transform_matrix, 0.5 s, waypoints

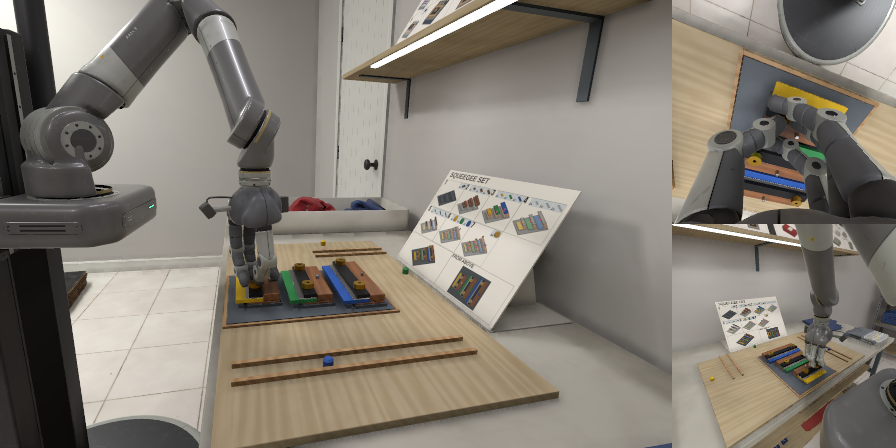R 413 -90 75, 1 0 -100, -39 92 -1, 4, tips 0 -9 171, 30 -11 170, 0 19 178, -30 -13 170. Base. Camera 448 -776 341, 16 96 -23, 99 -16 4
matrix: -0.922 -0.387 0.012 0.413 -0.387 0.922 -0.001 -0.090 -0.011 -0.006 -1.000 0.075; gripper: 0.004; thumb: 0.000 -0.009 0.171; index: 0.030 -0.011 0.170; middle: 0.000 0.019 0.178; ring: -0.030 -0.013 0.170
base: 0.000 0.000 0.000

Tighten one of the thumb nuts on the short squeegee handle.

matrix: -0.924 -0.382 0.001 0.408 -0.382 0.924 -0.001 -0.090 0.000 -0.001 -1.000 0.073; gripper: 0.027; thumb: 0.000 -0.028 0.176; index: 0.030 0.021 0.178; middle: 0.000 0.026 0.179; ring: -0.030 0.024 0.178
